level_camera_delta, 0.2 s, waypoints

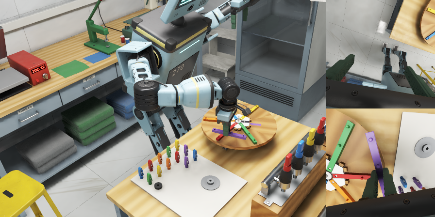R 189 880 1096, -1 100 0, -46 0 -89, 13. L 332 623 1642, 0 100 0, -62 0 -79, 110. Base. Camera 1023, -5 56 83, 100 8 0

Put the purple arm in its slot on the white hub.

R549483537500490500487 L500500500 B500500500
